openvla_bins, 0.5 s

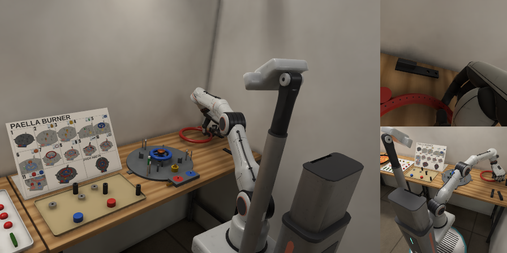R 129 65 1778, -18 91 37, 95 7 30, 2, tips 26 49 155, 26 81 156, 9 63 90, -14 59 81, -31 59 73. Base. Camera 760, 12 -91 -39

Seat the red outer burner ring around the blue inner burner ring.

125 81 96 130 101 118 0 128 128 128 128 128 128 128 129 127 128 129 127 128 128 128 128 128 128
